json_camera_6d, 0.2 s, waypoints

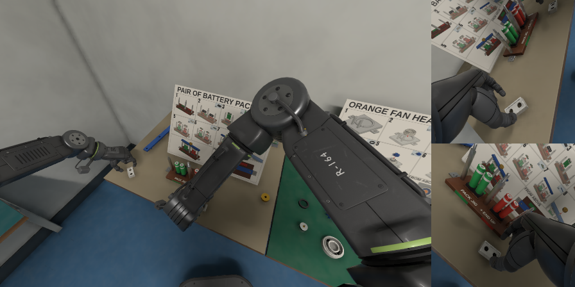R -55 197 574, 0 68 74, 30 -70 65, 22, tips 13 15 104, 13 63 105, 5 37 62, -8 34 56, -18 33 50. L -349 95 668, 0 68 73, -87 36 -33, 22, tips 13 -15 104, 13 -63 105, 5 -37 63, -8 -34 56, -18 -33 50. Base. Camera 601, 0 -68 -74
{"right": {"position": [-0.055, 0.197, 0.574], "rotation": [-0.955, -0.218, 0.202, 0.298, -0.702, 0.647], "gripper": 0.022, "thumb": [0.013, 0.015, 0.104], "index": [0.013, 0.063, 0.105], "middle": [0.005, 0.037, 0.062], "ring": [-0.008, 0.034, 0.056], "little": [-0.018, 0.033, 0.050]}, "left": {"position": [-0.349, 0.095, 0.668], "rotation": [0.488, 0.640, -0.594, -0.873, 0.359, -0.330], "gripper": 0.022, "thumb": [0.013, -0.015, 0.104], "index": [0.013, -0.063, 0.105], "middle": [0.005, -0.037, 0.063], "ring": [-0.008, -0.034, 0.056], "little": [-0.018, -0.033, 0.050]}, "base": [0.000, 0.000, 0.000]}

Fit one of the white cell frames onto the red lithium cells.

{"right": {"position": [-0.055, 0.198, 0.575], "rotation": [-0.955, -0.220, 0.200, 0.298, -0.703, 0.646], "gripper": 0.023, "thumb": [0.013, 0.015, 0.104], "index": [0.013, 0.063, 0.105], "middle": [0.005, 0.037, 0.063], "ring": [-0.009, 0.034, 0.055], "little": [-0.018, 0.033, 0.050]}, "left": {"position": [-0.348, 0.095, 0.669], "rotation": [0.487, 0.646, -0.588, -0.873, 0.357, -0.331], "gripper": 0.022, "thumb": [0.013, -0.015, 0.104], "index": [0.013, -0.063, 0.105], "middle": [0.006, -0.036, 0.062], "ring": [-0.008, -0.034, 0.056], "little": [-0.018, -0.033, 0.050]}, "base": [0.000, 0.000, -0.001]}
